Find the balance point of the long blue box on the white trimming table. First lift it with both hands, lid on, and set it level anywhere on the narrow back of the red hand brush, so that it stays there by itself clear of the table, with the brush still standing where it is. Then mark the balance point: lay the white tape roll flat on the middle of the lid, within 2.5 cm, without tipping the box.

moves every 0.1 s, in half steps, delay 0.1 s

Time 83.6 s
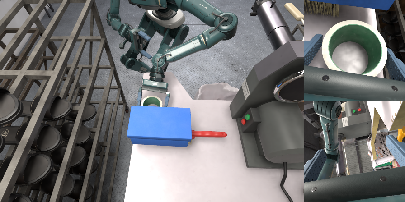C557 R491658430567500426500600501110e425681537 L493674349482559422403500523110e570614410

hold
hold
L500500500500500500460
L500500500500500500460
L498500499500500500460
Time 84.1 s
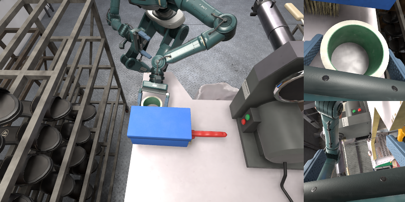C557 R491658430567500426500600501110e425681537 L493675348482559421403500523104e570615410

L500500500500500500460
L500500500500500500490
L500500500500500500490
L500500500500500500490
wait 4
L499490502
L499476504
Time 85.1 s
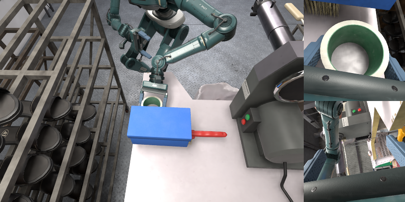C557 R491658430567500426500600501110e425681537 L493675348482559421403501523094e570615410

L501456506499502502500
L501438506
L501418506
L500402503
L500398500
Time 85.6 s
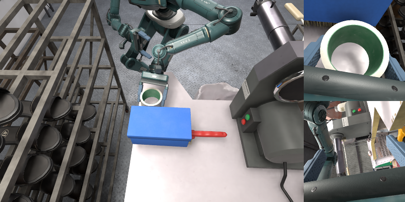C557 R491658430567500426501600501110e425681537 L493662349480559421403500524094e573609412

L501400498
L501402498500498500500
L502404494500494500500
L507424479500486500500
L511446465499478502500
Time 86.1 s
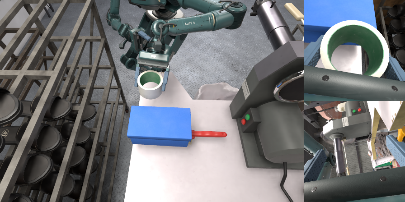C557 R491658430567500426500600500110e425681537 L493632349483559421402500521094e575604414

L514466455497470500500
L518478450498466499500
L520488444500464500500e441540464
L522494438500462500500e439530468
L524496437498462499500
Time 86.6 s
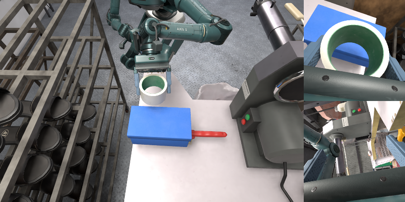C557 R491658430567500426500600501110e425681537 L498625335507559420400499490094e562616405

L522502438498464499500
L524506437497466500500
L522510438497466500500
L517516454498472499500
L511522470498480499500
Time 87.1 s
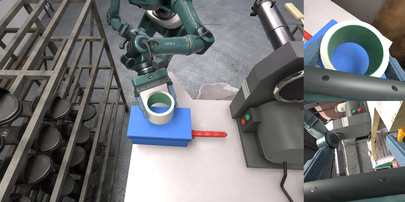C557 R491658430567500426500600501110e425681537 L504627318533559427409500458094e545621399

L508522484
L502518494500498500500
L503510500
hold
L500500500
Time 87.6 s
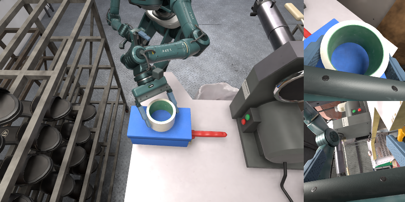C557 R491658430567500426500600501110e425681537 L506631315538559429412500452094e541623398

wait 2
L500500500
L497502500501500498500
L497504500
L497504500504498498500
L500504500
L500502500500500500500
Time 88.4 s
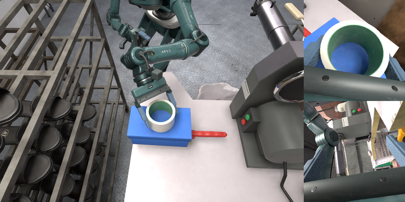C557 R491658430567500426500600501110e425681537 L505632315539559430412501452094e539623398

L502502501
L500504500
hold
L499504502
L499504502
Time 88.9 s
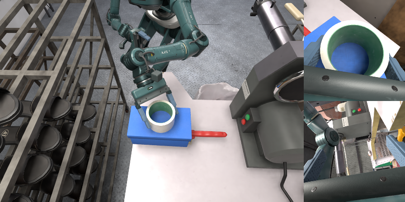C557 R491658430567500426500600501110e425681537 L505633315539560430412502452094e540623398

L500504500
hold
L500502500
L500504500
L502504501
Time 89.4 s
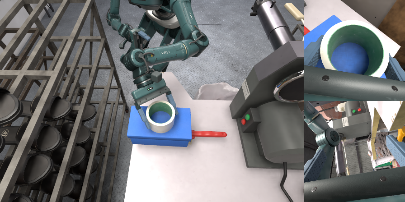C557 R491658430567500426500600501110e425681537 L505634315539560430412502452094e540624398

L502504501
hold
L499502502
L499504502
L500500500
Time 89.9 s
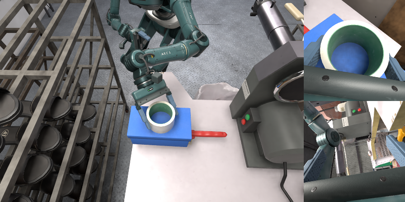C557 R491658430567500426500600501110e425681537 L505635316539560430412501452094e540624398

hold
hold
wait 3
L500500500500500500512
hold
hold
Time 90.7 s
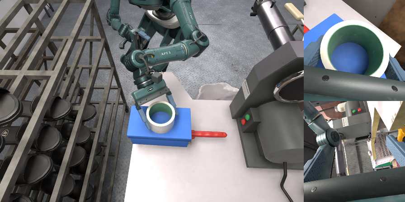C557 R491658430567500426500600501110e425681537 L505635316539560430412501452097e540624398

hold
hold
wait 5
L499498502500500500504
L497496503
L494490511
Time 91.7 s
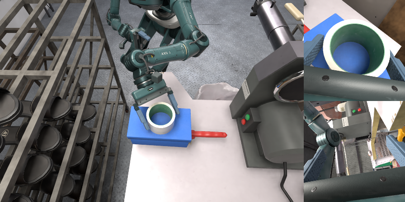C557 R491658430567500426500600501110e425681537 L505635316539560430412502452106e540624398

L490482518
L487472525
L482466532
L478460536
L475452539
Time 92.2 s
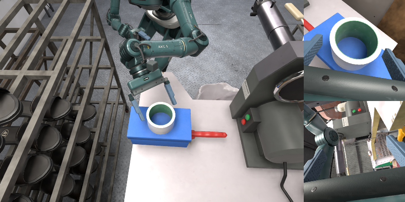C557 R491658430567500426500600501110e425681537 L502628322539560430412501452110e539623398

L474444544
L476440545
L479452535e492460494
L487470523e507444495
L497486510e511462499
